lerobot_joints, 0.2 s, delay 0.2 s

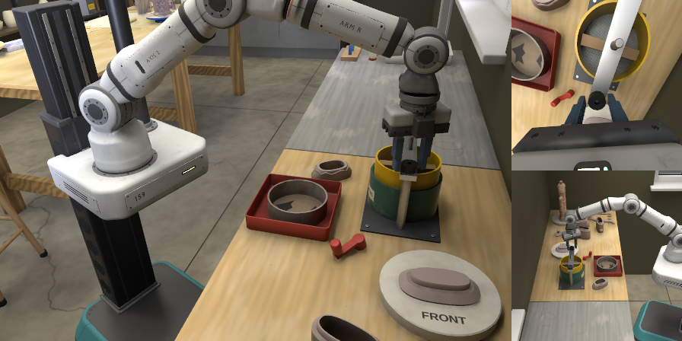R joints -23 49 61 0 70 -112, 695 269 169, 0 0 -100, 71 71 0, 41. Torso joints 481. Base. Camera 960 -452 594, -60 62 -51, 75 66 -6
{"j1.pos": -23.0, "j2.pos": 49.4, "j3.pos": 60.5, "j4.pos": -0.3, "j5.pos": 70.0, "j6.pos": -111.7, "grip.pos": 37, "t1.pos": 480.9, "forward.pos": 0.0, "left.pos": 0.0, "turn_left.pos": 0.0}

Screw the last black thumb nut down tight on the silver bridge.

{"j1.pos": -22.9, "j2.pos": 49.4, "j3.pos": 60.5, "j4.pos": 0.0, "j5.pos": 69.9, "j6.pos": -166.1, "grip.pos": 21, "t1.pos": 480.9, "forward.pos": 0.0, "left.pos": 0.0, "turn_left.pos": 0.0}
